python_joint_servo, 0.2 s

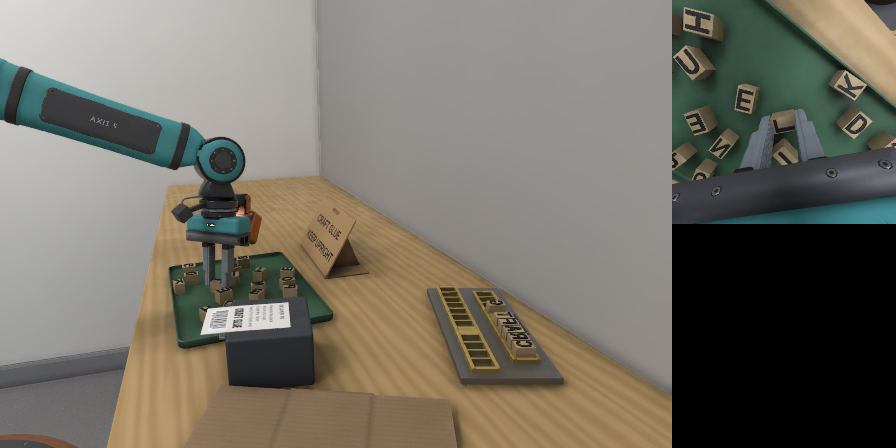R joints 5 -5 117 -7 74 -46, 552 -71 850, -11 -11 -99, -68 73 0, 25. Base. Camera 376 -931 1191, 43 86 -27, 89 -45 -2
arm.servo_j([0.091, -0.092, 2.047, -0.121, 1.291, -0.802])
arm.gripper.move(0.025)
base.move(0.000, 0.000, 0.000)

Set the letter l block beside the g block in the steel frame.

arm.servo_j([0.093, -0.101, 2.007, -0.119, 1.341, -0.802])
arm.gripper.move(0.000)
